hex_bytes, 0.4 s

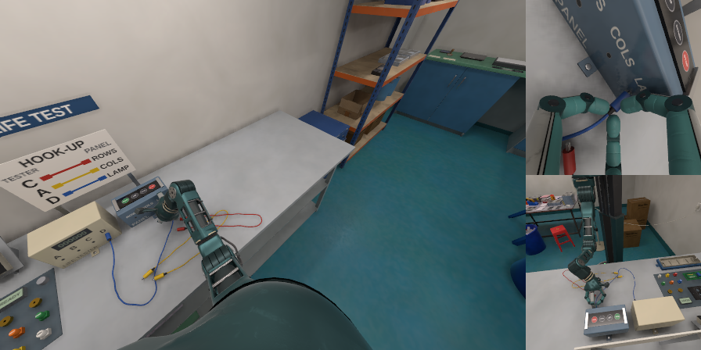R -402 646 411, -49 70 52, 39 -36 85, 17, tips 0 -15 136, 17 10 136, -14 8 137. Base. Camera 682, 0 74 68, 100 0 0

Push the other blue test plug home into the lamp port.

800800800800800800F278008448018008008008577D57F6800800800
